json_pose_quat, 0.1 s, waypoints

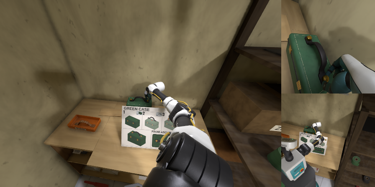R 412 -709 945, 0 0 -100, 92 -38 0, 5, tips 15 32 124, 15 62 124, 6 44 71, -10 40 62, -21 39 57. Base. Head -54 37. Camera 42 -79 1568, 46 -65 -60, -81 -58 0
{"arm": {"position": [0.412, -0.709, 0.945], "rotation": [0.000, 0.832, 0.555, -0.001], "gripper": 0.005, "thumb": [0.015, 0.032, 0.124], "index": [0.015, 0.062, 0.124], "middle": [0.006, 0.044, 0.071], "ring": [-0.010, 0.040, 0.062], "little": [-0.021, 0.039, 0.057]}, "base": [0.000, 0.000, 0.000], "head": [-0.951, 0.641]}

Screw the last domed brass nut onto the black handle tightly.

{"arm": {"position": [0.411, -0.709, 0.946], "rotation": [-0.001, 0.932, 0.364, -0.002], "gripper": 0.000, "thumb": [0.016, 0.045, 0.120], "index": [0.017, 0.051, 0.121], "middle": [0.006, 0.044, 0.067], "ring": [-0.010, 0.040, 0.058], "little": [-0.021, 0.040, 0.054]}, "head": [-0.945, 0.641]}
